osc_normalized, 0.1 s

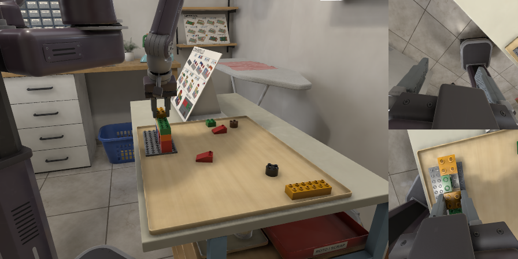R 292 -158 103, 23 23 -95, 70 -71 0, 31. L 411 262 311, -1 0 -100, -27 -96 0, 94. Base. Camera -341 -677 362, 79 49 -37, 52 -85 -2

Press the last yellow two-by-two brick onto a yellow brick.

[0.001, -0.004, -0.010, 0.000, 0.000, 0.000, 0.60, 0.000, 0.000, 0.000, 0.000, 0.000, 0.000, -1.00, 0.000, 0.000, 0.000]
